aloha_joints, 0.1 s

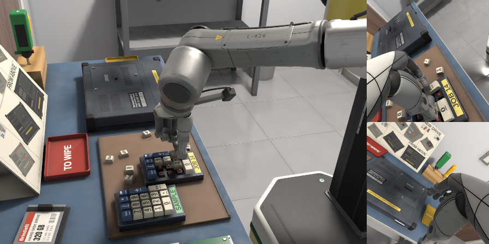R joints 92 71 -59 113 -101 87 -117, 562 -178 257, 0 0 -100, 100 0 0, 104, tips 9 -10 133, 25 112 135, 7 113 135, -11 113 131. L joints 88 65 -90 90 126 -58 -56, 666 273 48, -1 13 -99, -7 99 13, 8, tips 17 -33 122, 18 -68 124, 7 -47 80, -11 -44 71. Torso joints 610. Camera 826 956 569, -21 -82 -54, -97 23 2
[1.528, 1.137, -1.575, 1.563, 2.201, -1.006, -0.981, 0.07, 0.017, -0.033, 0.122, 0.018, -0.068, 0.124, 0.007, -0.047, 0.080, -0.011, -0.044, 0.071, 1.607, 1.233, -1.034, 1.966, -1.760, 1.522, -2.042, 1.00, 0.009, -0.010, 0.133, 0.025, 0.112, 0.135, 0.007, 0.113, 0.135, -0.011, 0.113, 0.131, 0.610]

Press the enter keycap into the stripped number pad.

[1.527, 1.127, -1.604, 1.556, 2.212, -0.981, -0.999, 0.08, 0.017, -0.033, 0.122, 0.018, -0.067, 0.124, 0.007, -0.047, 0.080, -0.011, -0.044, 0.072, 1.606, 1.232, -1.035, 1.965, -1.761, 1.521, -2.042, 1.00, 0.009, -0.010, 0.133, 0.025, 0.112, 0.135, 0.007, 0.113, 0.135, -0.011, 0.113, 0.131, 0.610]
